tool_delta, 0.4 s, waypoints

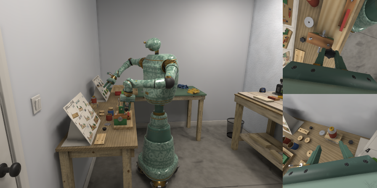R -394 417 1975, -59 64 -50, -64 0 76, 58. L -120 466 1358, -13 99 9, 98 11 17, 30. Base. Camera 619, 0 24 97, 100 1 0

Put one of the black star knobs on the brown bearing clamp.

R500500500 L512488509487491527471 B500500500
